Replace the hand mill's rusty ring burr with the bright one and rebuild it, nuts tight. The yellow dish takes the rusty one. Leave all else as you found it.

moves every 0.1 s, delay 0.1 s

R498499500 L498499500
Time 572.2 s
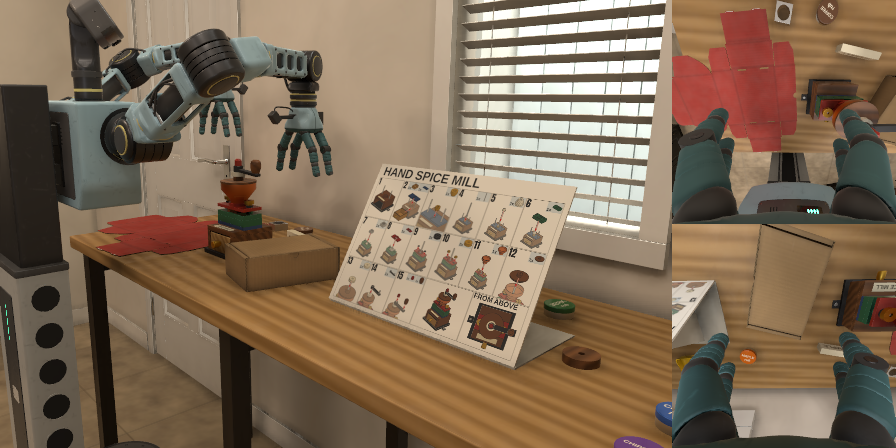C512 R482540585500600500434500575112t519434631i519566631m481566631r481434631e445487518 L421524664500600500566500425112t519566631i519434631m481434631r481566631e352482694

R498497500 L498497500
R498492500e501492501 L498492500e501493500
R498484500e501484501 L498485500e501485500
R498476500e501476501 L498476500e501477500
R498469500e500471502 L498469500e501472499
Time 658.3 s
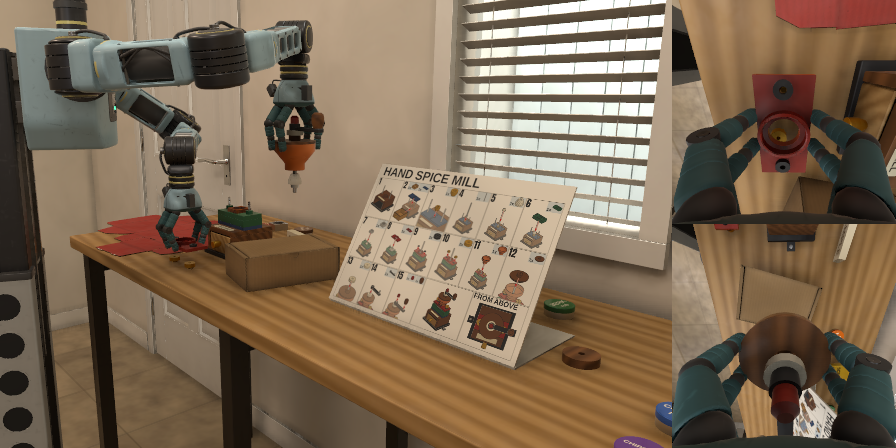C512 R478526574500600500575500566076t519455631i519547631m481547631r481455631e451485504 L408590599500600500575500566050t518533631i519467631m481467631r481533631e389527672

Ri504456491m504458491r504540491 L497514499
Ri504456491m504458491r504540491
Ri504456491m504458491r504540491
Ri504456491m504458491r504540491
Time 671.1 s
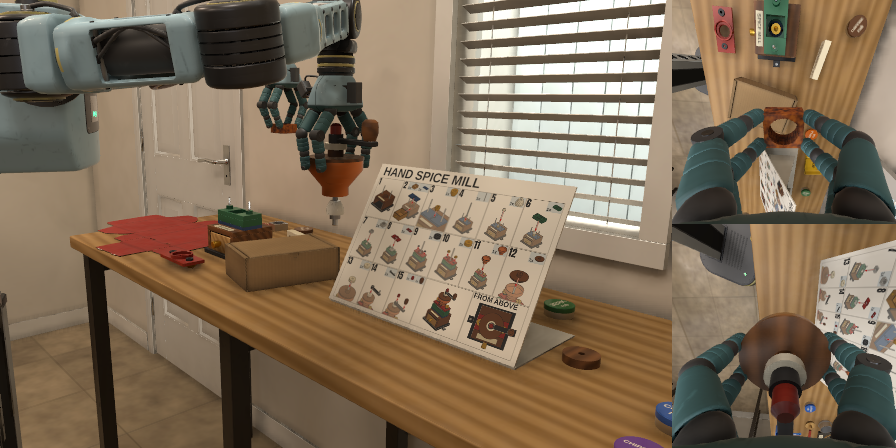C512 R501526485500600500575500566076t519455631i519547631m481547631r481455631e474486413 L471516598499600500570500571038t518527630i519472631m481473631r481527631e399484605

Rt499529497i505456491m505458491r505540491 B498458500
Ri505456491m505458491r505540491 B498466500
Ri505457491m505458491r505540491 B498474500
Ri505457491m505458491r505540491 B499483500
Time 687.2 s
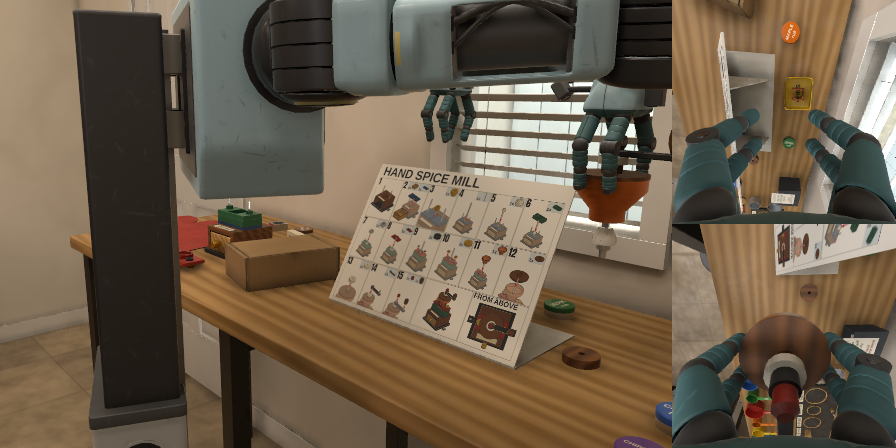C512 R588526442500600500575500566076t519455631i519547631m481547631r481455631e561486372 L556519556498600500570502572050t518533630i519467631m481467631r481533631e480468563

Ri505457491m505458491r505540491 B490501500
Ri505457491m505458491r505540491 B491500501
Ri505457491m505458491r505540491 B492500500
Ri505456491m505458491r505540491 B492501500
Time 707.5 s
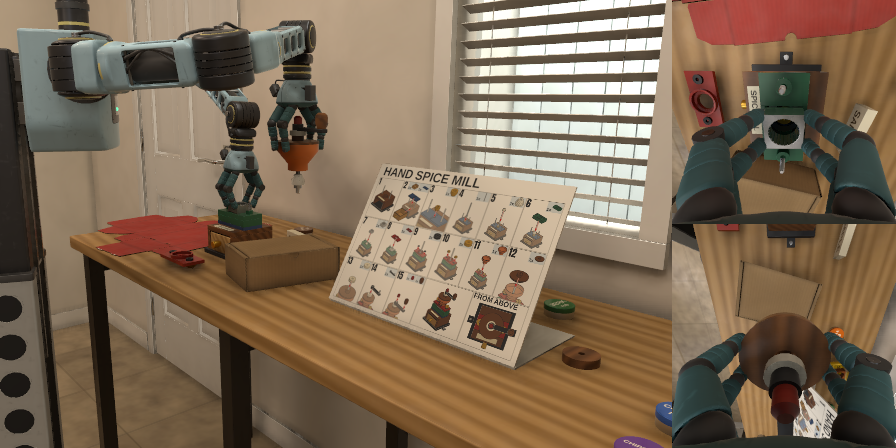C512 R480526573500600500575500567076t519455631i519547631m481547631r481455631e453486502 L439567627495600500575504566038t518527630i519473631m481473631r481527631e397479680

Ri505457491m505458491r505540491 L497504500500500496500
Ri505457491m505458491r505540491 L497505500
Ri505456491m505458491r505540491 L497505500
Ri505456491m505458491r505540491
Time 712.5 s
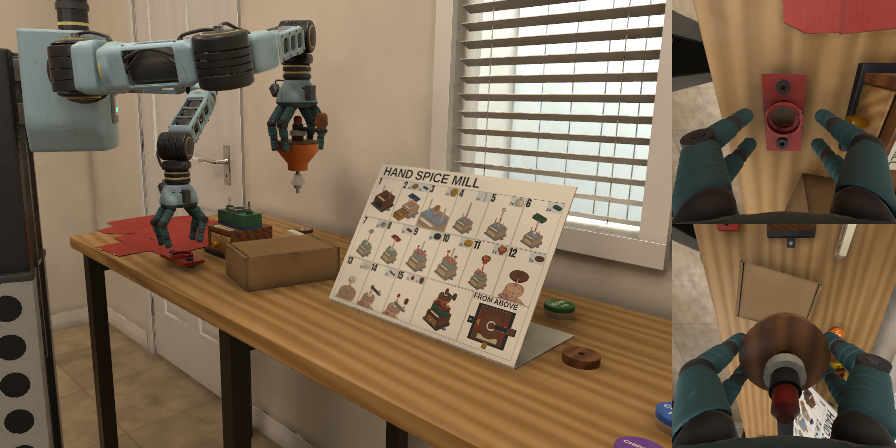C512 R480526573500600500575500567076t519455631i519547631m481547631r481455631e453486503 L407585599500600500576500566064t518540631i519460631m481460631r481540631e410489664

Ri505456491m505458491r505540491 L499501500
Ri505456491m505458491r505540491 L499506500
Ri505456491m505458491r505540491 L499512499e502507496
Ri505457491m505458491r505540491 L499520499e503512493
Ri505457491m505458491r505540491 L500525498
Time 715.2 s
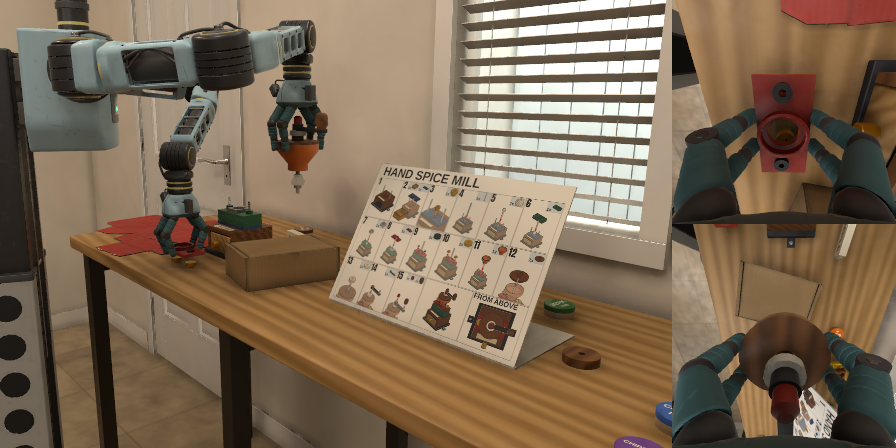C512 R480526573500600500575500567076t519455631i519547631m481547631r481455631e453486502 L409587600500600500576500566050t518533630i519466631m481466631r481533631e409491665

Ri505457491m505458491r505540491 L519441519
Ri505457491m505458491r505540491 L521438521
Ri505457491m505458491r505540491 L525440524
Ri505456491m505458491r505540491 L529445528
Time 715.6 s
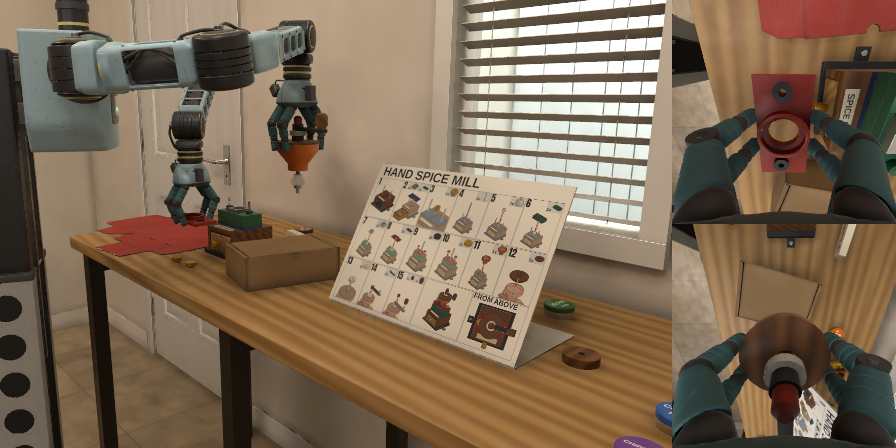C512 R480526573500600500575500567076t519455631i519547631m481547631r481455631e453486503 L416568606500600500576500566050t518533630i519466631m481466631r481533631e403478673

Ri505456491m505458491r505540491 L536457535500499500500
Ri505456491m505458491r505540491 L542470540
Ri505457491m505458491r505540491 L544485543
Ri505457491m505458491r505540491 L543496542e490503510
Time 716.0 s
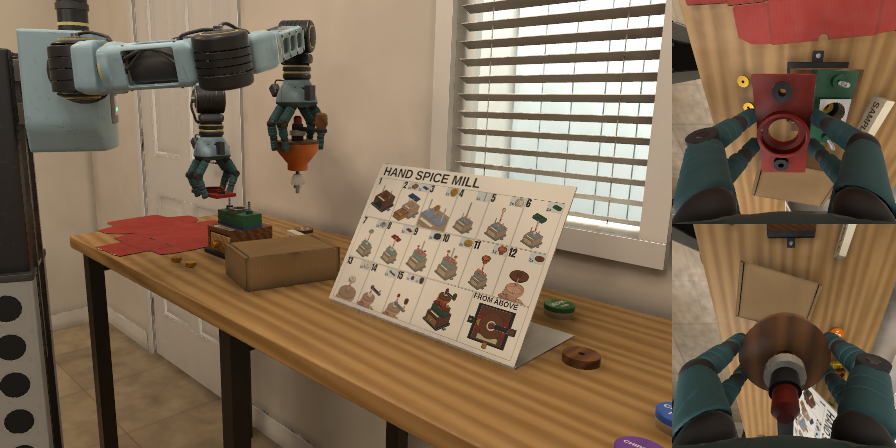C512 R480526573500600500575500567076t519455631i519547631m481547631r481455631e453486503 L429557618500600500575500566050t518533630i519466631m481466631r481533631e395474681

Ri505457491m505458491r505540491 L534506534e496504505
Ri505456491m505458491r505540491 L522512522e501507501
Ri505456491m505458491r505540491 L510513511
Ri505456491m505458491r505540491
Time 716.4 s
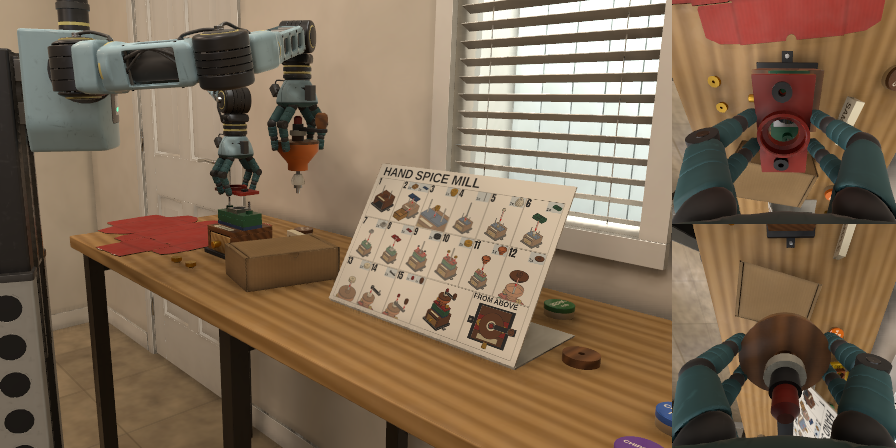C512 R480526573500600500575500567076t519455631i519547631m481547631r481455631e453486502 L438560626499600500575501566050t518533630i519466631m481466631r481533631e394476682

Ri505457491m505458491r505540491
Ri505457491m505458491r505540491
Ri505457491m505458491r505540491
Ri505456491m505458491r505540491
Ri505456491m505458491r505540491 L498498499
Ri505456491m505458491r505540491 L498492499
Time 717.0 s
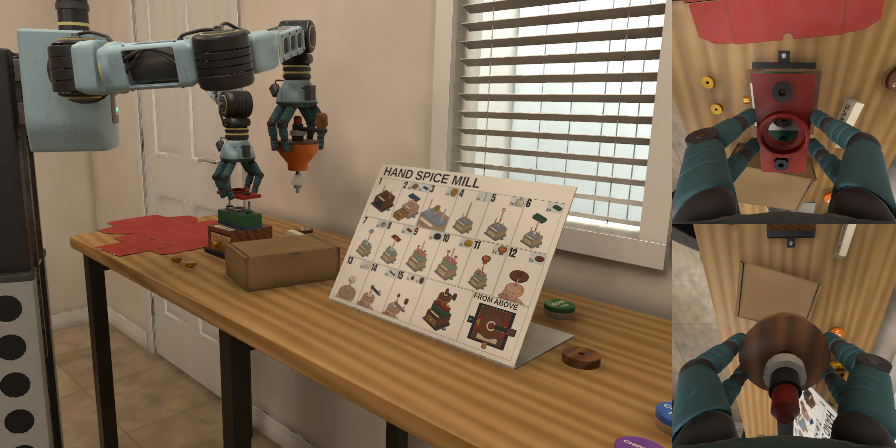C512 R480526573500600500575500567076t519455631i519547631m481547631r481455631e453486502 L439561627500600500575500566050t518533630i519466631m481466631r481533631e394476682

Ri505457491m505459491r505540491 L494487496
Ri505457491m505459491r505540491 L483485486
Ri505456491m505458491r505540491 L470488475
Ri505456491m505458491r505540491 L457495464
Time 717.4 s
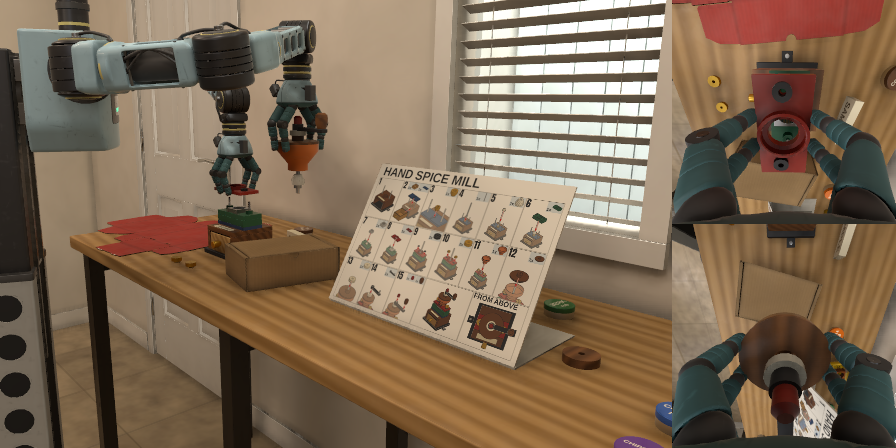C512 R480526573500600500575500567076t519455631i519547631m481547631r481455631e453486502 L435557623500600500575500566050t518533630i519466631m481466631r481533631e393474682

Ri505456491m505459491r505540491 L450504458
Ri505457491m505459491r505540491 L451520458e520504482
Ri505457491m505459491r505540491 L456536462e526514477
Ri505457491m505459491r505540491 L463551469499501501500e527526477
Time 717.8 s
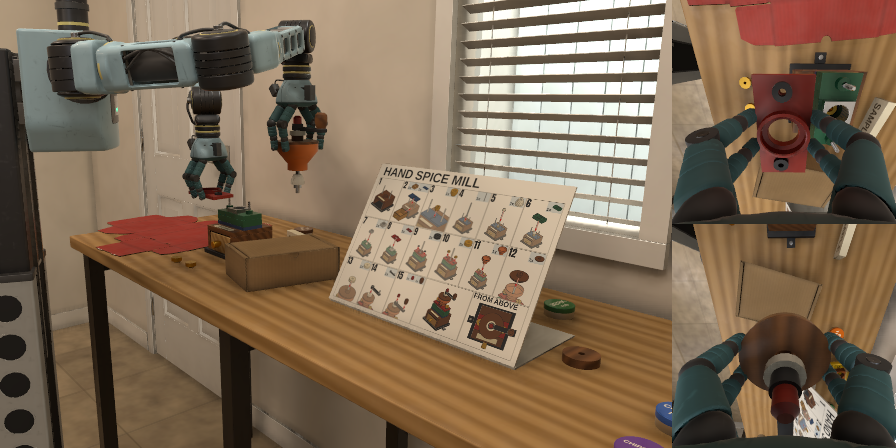C512 R479526573500600500575500567076t519455631i519547631m481547631r481455631e453486503 L420562611501600501575499566050t518533630i519466631m481466631r481533631e399475677

Ri505456491m505458491r505540491 L468559474e527534474
Ri505456491m505458491r505540491 L472563478e524541474
Ri505456491m505459491r505540491e500500500 L475563481e520543475
Ri505457491m505459491r505540491 L479557485e514541480
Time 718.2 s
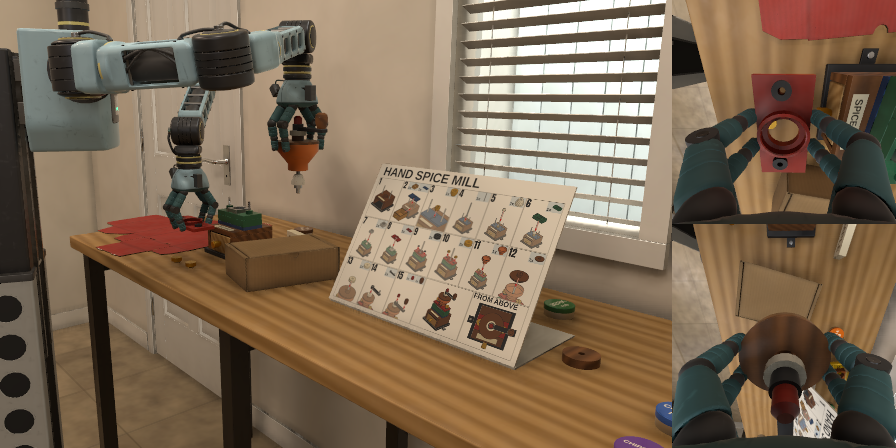C512 R480526573500600500575500567076t519455631i519547631m481547631r481455631e453486503 L411581603500600500575500566050t518533630i519466631m481466631r481533631e407486668

Ri505457491m505459491r505540491 L485547489e509534484
Ri505457491m505459491r505540491 L491534494e504526490
Ri505456491m505458491r505540491 L495522497e502516494
Ri505456491m505458491r505540491 Le500509498
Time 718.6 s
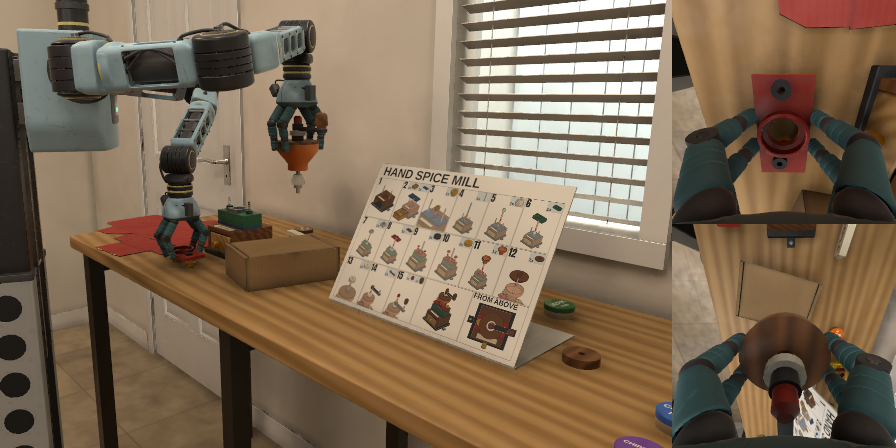C512 R480526573500600500575500567076t519455631i519547631m481547631r481455631e453486503 L408594600500600500575501566050t518533630i519466631m481466631r481533631e409496663

Ri505457491m505458491r505540491 Lt500487498
Ri505457491m505459491r505540491
Ri505457491m505459491r505540491 L498500501499500500500
Ri505456491m505458491r505540491
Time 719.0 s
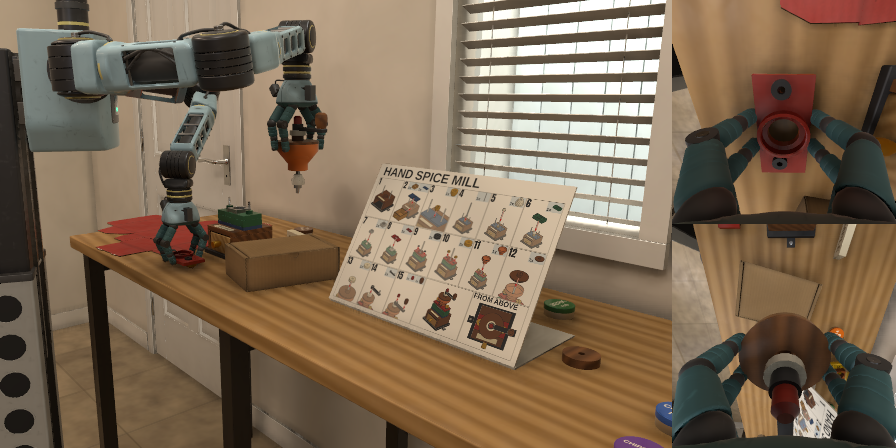C512 R480526573500600500575500567076t519455631i519547631m481547631r481455631e453486503 L407595600500600499575501566050t518533631i519466631m481467631r481533631e409497663

Ri505456491m505458491r505540491
Ri505457491m505458491r505540491
Ri505457491m505459491r505540491 L499500500
Ri505457491m505459491r505540491
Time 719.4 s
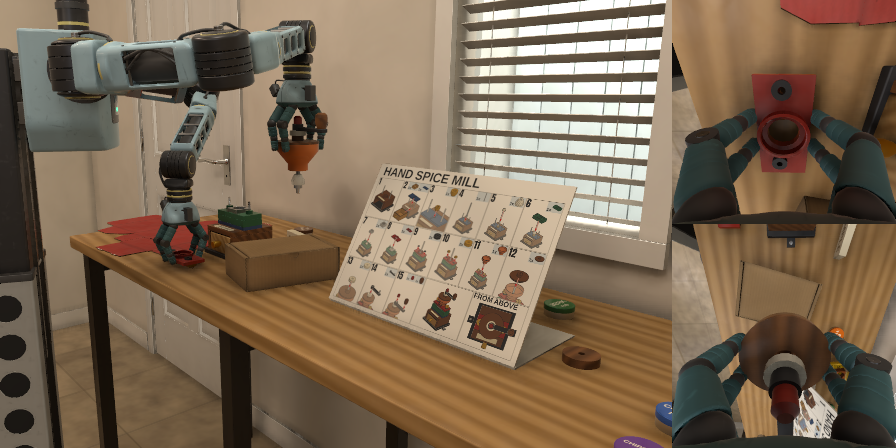C512 R480526573500600500575500567076t519455631i519547631m481547631r481455631e453486503 L407595600500600499575501566050t518533631i519466631m481467631r481533631e409497664

Ri505457491m505458491r505540491
Ri505456491m505458491r505540491
Ri505457491m505458491r505540491
Ri505457491m505458491r505540491
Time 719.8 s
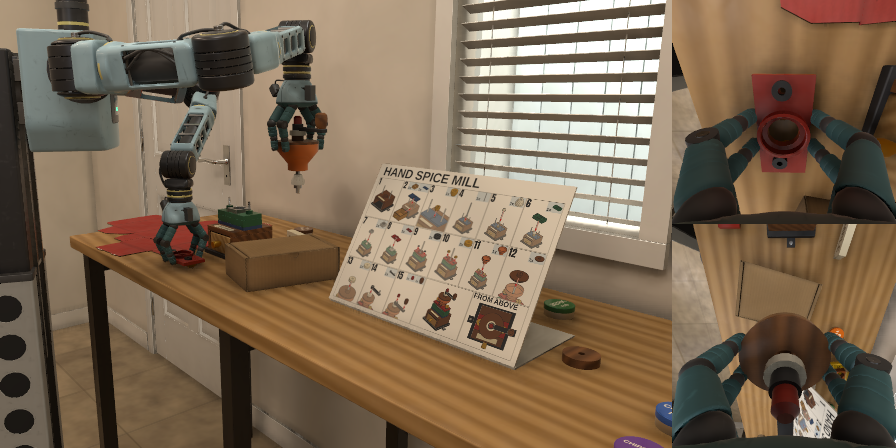C512 R480526573500600500575500567076t519455631i519547631m481547631r481455631e453486503 L407595600500600499575501566050t518533631i519466631m481467631r481533631e409497664

Ri505457491m505458491r505540491
Ri505457491m505458491r505540491
Ri505457491m505458491r505540491
Ri505457491m505458491r505540491
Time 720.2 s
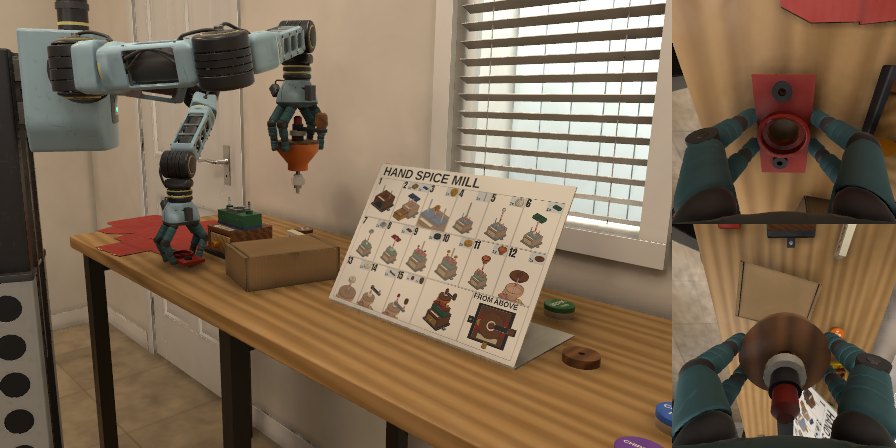C512 R480526573500600500575500567076t519455631i519547631m481547631r481455631e453486503 L407595600500600499575501566050t518533631i519466631m481467631r481533631e409497664

Ri505457491m505458491r505540491
Ri505457491m505458491r505540491
Ri505457491m505458491r505540491
Ri505457491m505458491r505540491 Lt500491499i500516497m500516497r500485497
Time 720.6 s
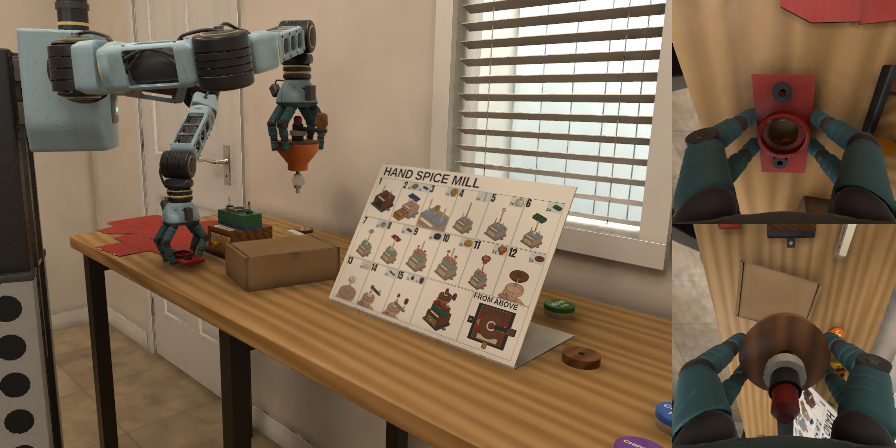C512 R480526573500600500575500567076t519455631i519547631m481547631r481455631e453486503 L407595600500600499575501566050t518533631i519466631m481467631r481533631e409497664

Ri505457491m505458491r505540491 Lt500498500i500504500m500504500r500496500
Ri505457491m505458491r505540491 Lt500502500i500498500m500498500r500502500
Ri505457491m505458491r505540491 Lt500503500i500496500m500496500r500503500
Ri505457491m505458491r505540491 Lt500504500i500495500m500495500r500504500
Ri505457491m505458491r505540491
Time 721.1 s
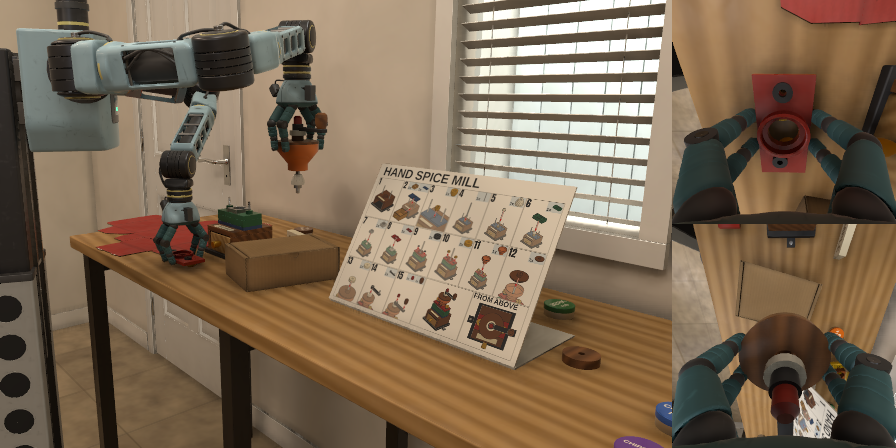C512 R480526573500600500575500567076t519455631i519547631m481547631r481455631e453486503 L407595600500600499575501566056t518535631i519464631m481464631r481536631e409497664

Ri505457491m505458491r505540491 Lt500503500i500498500m500498500r500503500
Ri505457491m505458491r505540491
Ri505457491m505458491r505540491
Ri505457491m505458491r505540491
Ri505457491m505458491r505540491 L499497500
Ri505457491m505458491r505540491 L499492500
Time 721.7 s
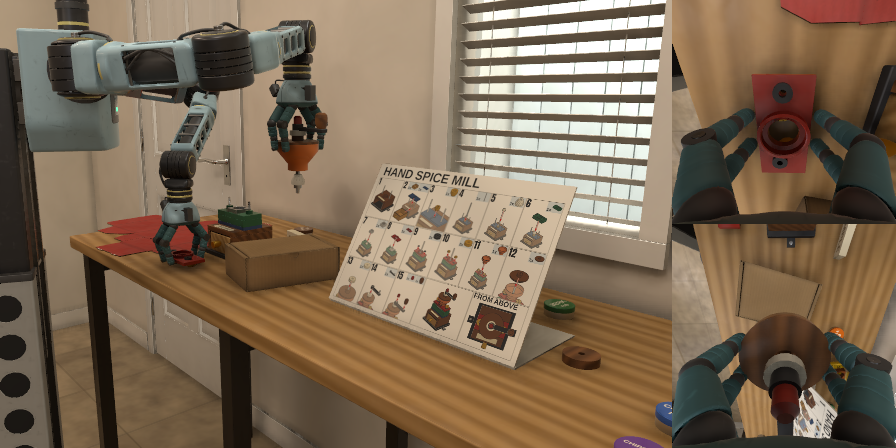C512 R480526573500600500575500567076t519455631i519547631m481547631r481455631e453486503 L407595600499600499575501566061t518539631i519461631m481461631r481539631e409497664

Ri505457491m505458491r505540491 L499485500
Ri505457491m505458491r505540491 L499477501e499483504
Ri505457491m505458491r505540491 L500473499500500499500
Ri505457491m505458491r505540491 L504475492499500498500
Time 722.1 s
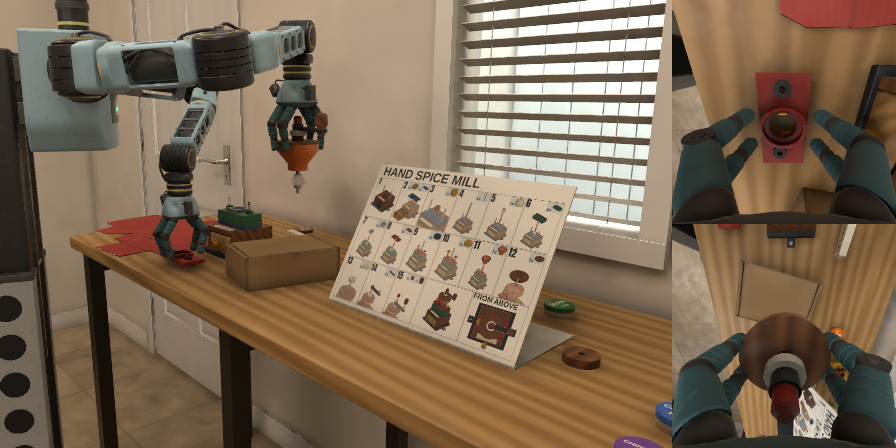C512 R480526573500600500575500567076t519455631i519547631m481547631r481455631e453486503 L408589600500600499575501566061t518539631i519461631m481461631r481539631e409493665

Ri505457491m505458491r505540491 L510482484498500497500
Ri505457491m505458491r505540491 L516490477497500497500
Ri505457491m505458491r505540491 L519496474497500496500
Ri505457491m505458491r505540491 L517499475497500496500
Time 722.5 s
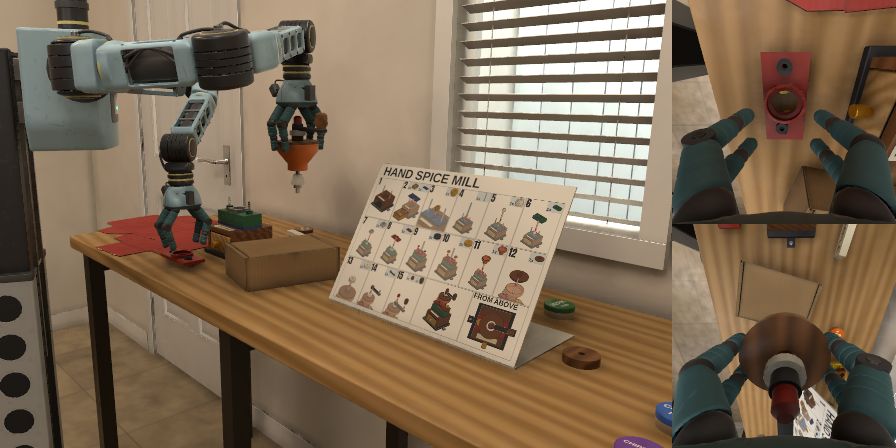C512 R480526573500600500575500567076t519455631i519547631m481547631r481455631e453486503 L412585594503600496575500566061t518539631i519461631m481461631r481539631e410492662

Ri505457491m505458491r505540491 L512500481497500497500
Ri505457491m505458491r505540491 L507500488
Ri505457491m505458491r505540491
Ri505457491m505458491r505540491
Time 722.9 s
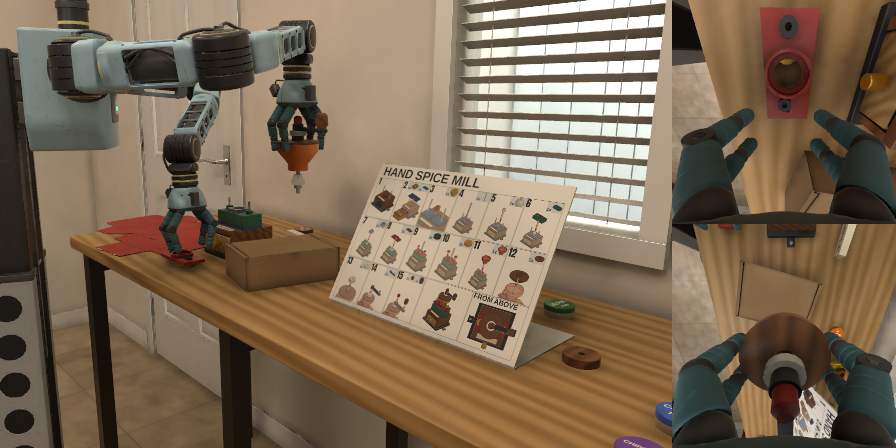C512 R480526573500600500575500567076t519455631i519547631m481547631r481455631e453486502 L416585589505600494575500566061t518539631i519461631m481461631r481539631e412493659

Ri505457491m505458491r505540491
Ri505457491m505458491r505540491
Ri505457491m505458491r505540491 Lt500497500i500502500m500502500r500497500
Ri505457491m505458491r505540491 Lt500488500i500512500m500512500r500488500
Ri505457491m505458491r505540491 Lt500488500
Ri505457491m505458491r505540491 Lt500488500i500512500m500512500r500488500
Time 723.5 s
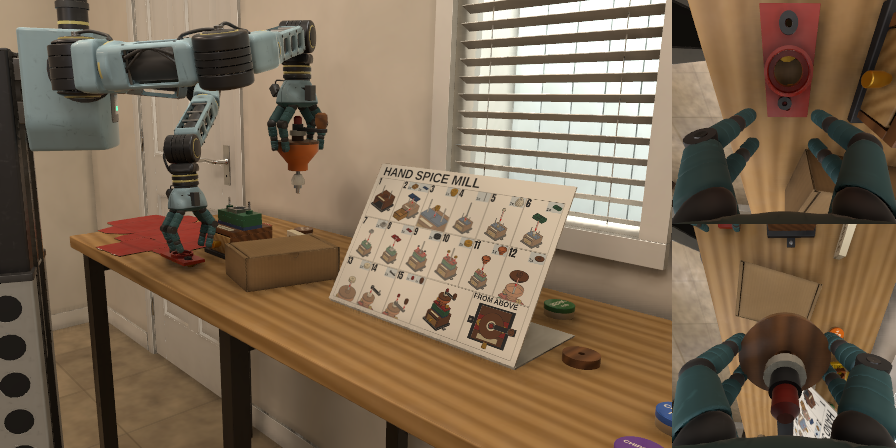C512 R480526573500600500575500567076t519455631i519547631m481547631r481455631e453486502 L416585589505600494575500566046t518530631i519468631m481468631r481531631e412493659

Ri505457491m505458491r505540491 Lt500499500i500502499m500502499r500498500
Ri505457491m505458491r505540491 Lt500495499i500509498m500509498r500492499
Ri505457491m505458491r505540491 Lt500496500i500505500m500505500r500495500
Ri505457491m505458491r505540491 Lm500504500
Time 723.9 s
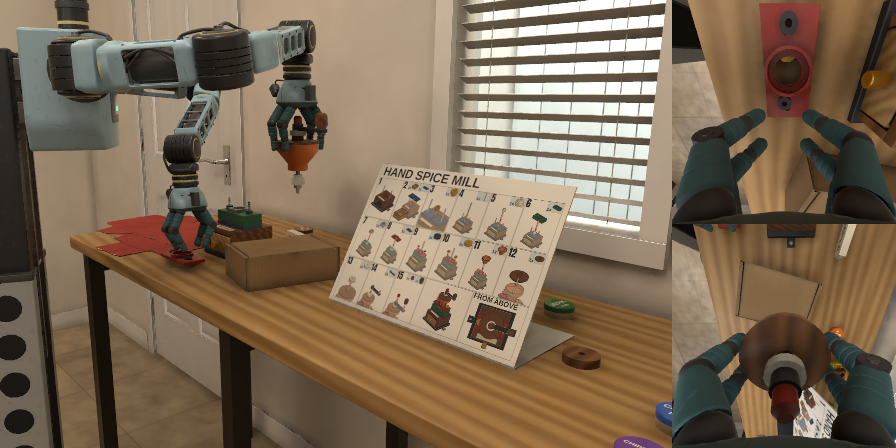C512 R480526573500600500575500567076t519455631i519547631m481547631r481455631e453486502 L416585589505600494575500566032t518524630i519476630m481476630r481524631e412493659

Ri505457491m505458491r505540491 Lt500499500i500502500m500502500r500498500
Ri505457491m505458491r505540491 Lt500493498i500511497m500511497r500489497
Ri505457491m505458491r505540491 Lt500499500i500503500m500502500r500498500
Ri505457491m505458491r505540491 L498502500t500494499i500510498m500509498r500491498
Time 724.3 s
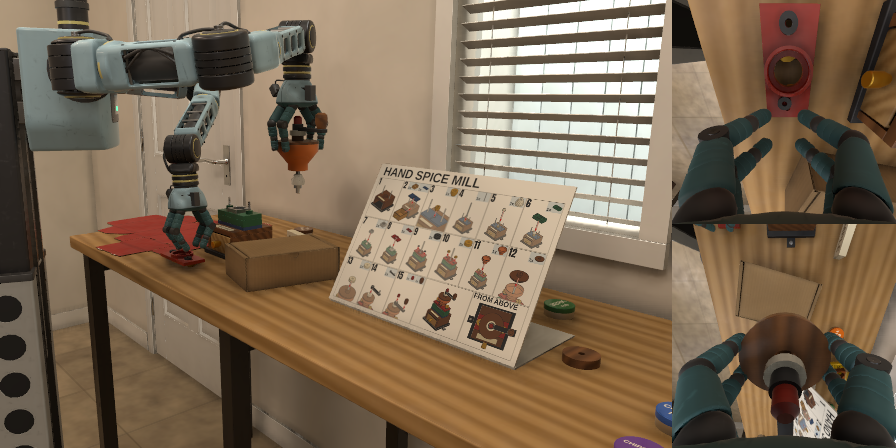C512 R480526573500600500575500567076t519455631i519547631m481547631r481455631e453486502 L416585589505600494575500566020t518519630i519483630m481483629r481517629e412493659

Ri505457491m505458491r505540491 L498505500t500503502i500496502m500496502r500505502e501501498
Ri505457491m505458491r505540491 L498509501t500502501e501503497
Ri505457491m505458491r505540491 L499511501i500494501
Ri505457491m505458491r505540491 L499510501
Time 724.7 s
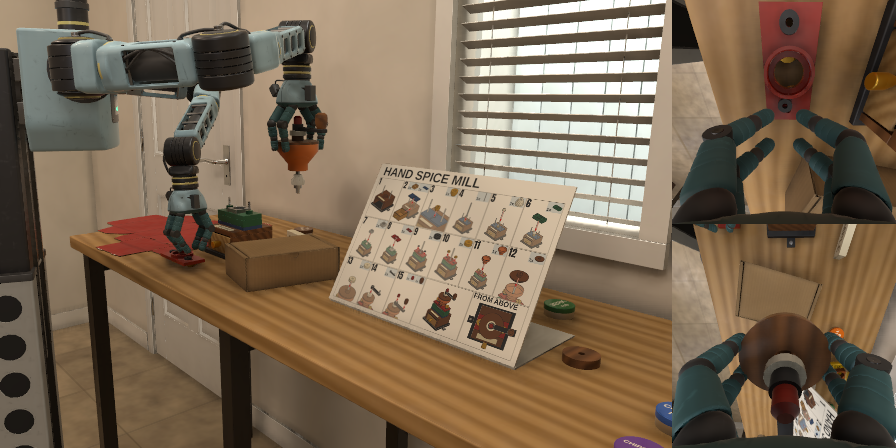C512 R480526573500600500575500567076t519455631i519547631m481547631r481455631e453486503 L416588589505600494575500566024t518521631i519480631m481480631r481521631e412494658

Ri505457491m505458491r505540491 L499509500i500498500r500501500
Ri505457491m505458491r505540491 L498508501m500499500
Ri505457491m505458491r505540491 L498507501
Ri505457491m505458491r505540491 L499505501
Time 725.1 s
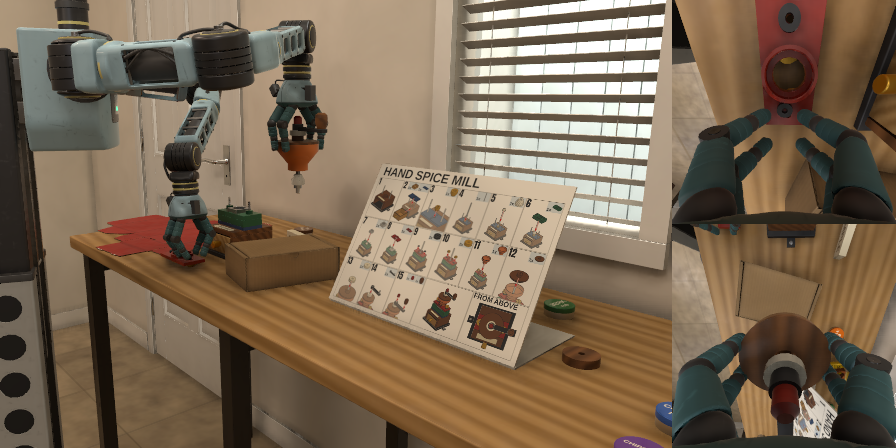C512 R480526573500600500575500567076t519455631i519547631m481547631r481455631e453486503 L416590589505600494575500566026t518521631i519479631m481479631r481521631e412496658

Ri505457491m505458491r505540491 L499503500
Ri505457491m505458491r505540491
Ri505457491m505458491r505540491
Ri505457491m505458491r505540491
Ri505457491m505458491r505540491
